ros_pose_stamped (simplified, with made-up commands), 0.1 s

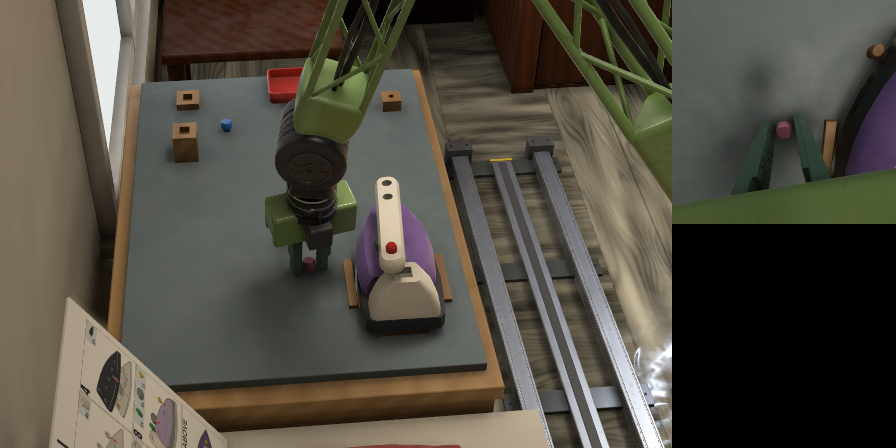R 724 54 15, 11 -9 -99, -61 -79 0, 26. Base. Camera 70 962 1054, 42 -63 -65, -83 -55 0
pose: {position: {x: 0.7239, y: 0.0544, z: 0.0153}, orientation: {x: 0.944, y: -0.321, z: 0.068, w: 0.023}}
gripper: {position: 0.0261}
base: {forward: 0.0000, left: 0.0000, turn_left: 0.000}

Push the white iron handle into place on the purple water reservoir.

pose: {position: {x: 0.7234, y: 0.0543, z: 0.0341}, orientation: {x: 0.944, y: -0.323, z: 0.068, w: 0.023}}
